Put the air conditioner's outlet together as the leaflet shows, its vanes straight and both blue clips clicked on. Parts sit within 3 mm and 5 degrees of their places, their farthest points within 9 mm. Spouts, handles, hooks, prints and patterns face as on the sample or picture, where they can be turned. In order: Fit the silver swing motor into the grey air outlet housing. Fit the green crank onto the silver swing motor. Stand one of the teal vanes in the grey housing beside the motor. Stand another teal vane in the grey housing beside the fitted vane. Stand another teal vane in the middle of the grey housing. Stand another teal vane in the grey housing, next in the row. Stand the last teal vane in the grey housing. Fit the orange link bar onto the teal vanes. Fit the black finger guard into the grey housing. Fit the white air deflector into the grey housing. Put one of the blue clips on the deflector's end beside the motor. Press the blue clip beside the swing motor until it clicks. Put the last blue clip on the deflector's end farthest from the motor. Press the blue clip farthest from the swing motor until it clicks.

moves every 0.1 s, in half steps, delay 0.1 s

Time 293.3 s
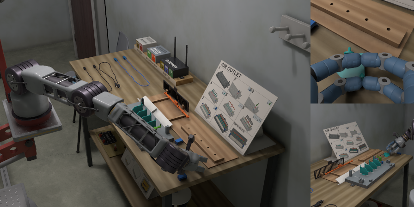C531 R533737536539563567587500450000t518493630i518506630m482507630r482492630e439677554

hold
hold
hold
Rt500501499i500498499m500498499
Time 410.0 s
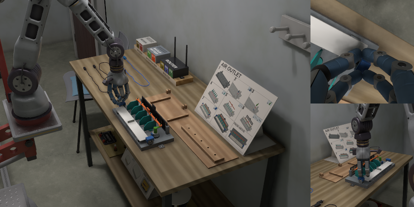C531 R457725632501600500418501558000t519493647i518507648m482507647r482493647e396589627

Rm500494498r500506498
Rm500495498
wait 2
R498502499
R499506497i500494497
R499510497t500504498
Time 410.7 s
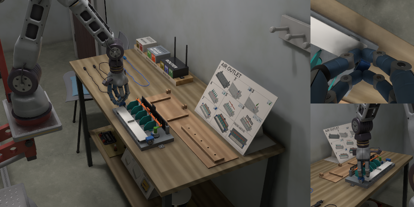C531 R457725632501600500418501558000t519493647i518505647m482506647r482494647e396589627

R499514497r500505498
R498516499
R500518500
R500522500i500495497
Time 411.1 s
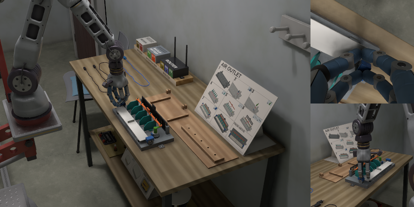C531 R457727632501600501418501558000t519493647i518505647m482506646r482494646e398590627

R500528500t500503498
R500530500m500495499r500504499
R499530502i500495498
R499530502
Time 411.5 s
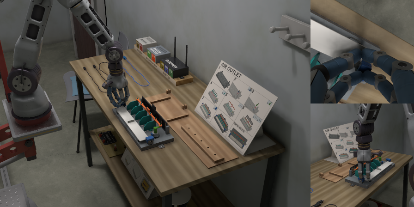C531 R457728632502600501418501558000t519493646i518506646m482507645r482494645e398590627

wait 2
R500526500
R500520500
R500510500
R499496502t500502499i500496498
R499476502t500495500i500504500m500503501r500497501
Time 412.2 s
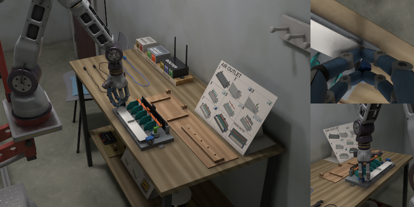C531 R457728632502600501418501558000t519493646i518506647m482507645r482494645e398590627

R497456501t500481501i500519501m500517501r500483501
R484438497502500494500t500475501i500528501m500526501r500474501
R464432498506500485500t500477500i500525500m500524500
R441432494510502478500t500488499m500515500r500485500
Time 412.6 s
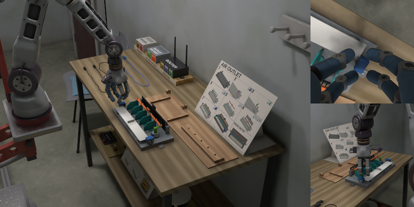C531 R456720632502600501418501558026t519478647i518519647m482518647r482481647e391587626

R433440495511502474500
R441454494511502479500i500502500
R460470496508502486500
R481486498503500493500t500501500
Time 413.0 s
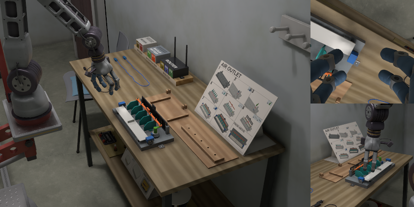C531 R444708631518598508420510559052t519466646i518534647m482533647r482467647e363582623

Ri500499500
R500500500500500500500
hold
hold
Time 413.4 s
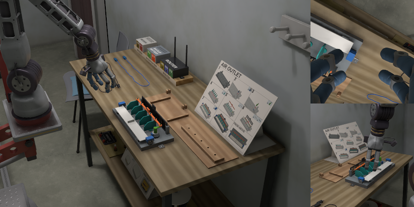C531 R442706630522597510420512559051t519466646i518534647m482533647r482467647e357582623

hold
hold
hold
hold
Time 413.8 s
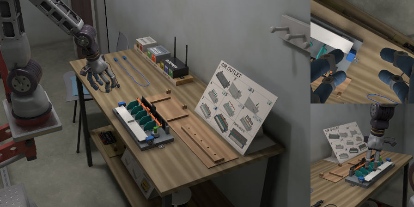C531 R442706630522597510420512559051t519466646i518534647m482533647r482467647e357582623

hold
hold
hold
hold
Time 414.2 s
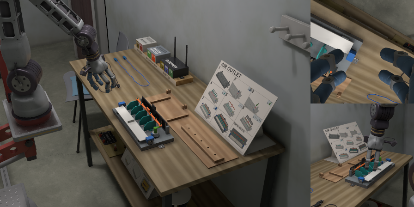C531 R442706630522597510420512559051t519466646i518534647m482533647r482467647e357582623

done
